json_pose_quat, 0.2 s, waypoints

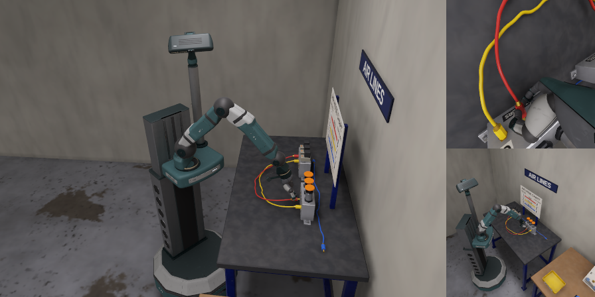R 586 275 49, 80 -14 -59, -42 57 -71, 2, tips 20 34 106, 18 58 107, 6 45 63. Base. Camera 1401 -788 1190, -67 52 -53, 63 77 -5
{"arm": {"position": [0.586, 0.275, 0.049], "rotation": [0.369, -0.382, 0.805, -0.263], "gripper": 0.002, "thumb": [0.020, 0.034, 0.106], "index": [0.018, 0.058, 0.107], "middle": [0.006, 0.045, 0.063]}, "base": [0.000, 0.000, 0.000]}

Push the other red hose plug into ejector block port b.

{"arm": {"position": [0.581, 0.270, 0.049], "rotation": [0.368, -0.379, 0.807, -0.264], "gripper": 0.000, "thumb": [0.019, 0.050, 0.097], "index": [0.022, 0.040, 0.095], "middle": [0.006, 0.045, 0.061]}}
